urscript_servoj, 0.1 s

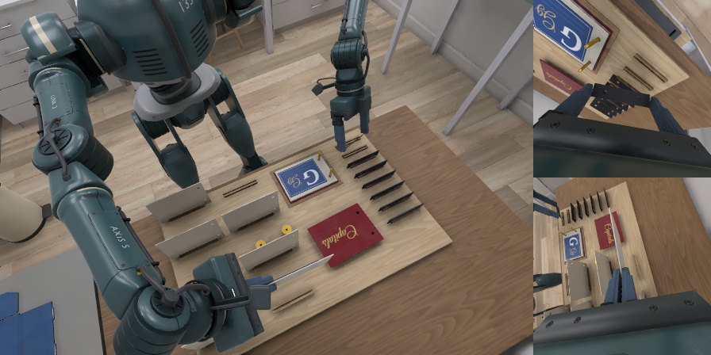R joints 95 10 -88 17 -56 89 -68, 663 -127 210, 3 58 -81, 97 -21 -11, 3. L joints 103 69 -116 119 68 -52 71, 476 276 84, 46 -14 -88, -16 96 -24, 99. Torso joints 387. Base. Camera 750 -141 700, -45 23 -86, 58 81 -8
servoj([1.6594, 0.1796, -1.5440, 0.3000, -0.9729, 1.5447, -1.1847]) # right
rq_move(248) # right
servoj([1.8020, 1.2093, -2.0332, 2.0814, 1.1900, -0.9067, 1.2315]) # left
rq_move(25) # left
set_torso([0.387])
set_base([0.000, 0.000, 0.0000])

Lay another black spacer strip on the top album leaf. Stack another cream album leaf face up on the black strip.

servoj([1.6114, 0.2134, -1.4882, 0.4253, -0.8798, 1.6290, -0.9171]) # right
rq_move(255) # right
servoj([1.7860, 1.1192, -1.9762, 1.9296, 1.5370, -0.9868, 1.2848]) # left
rq_move(39) # left
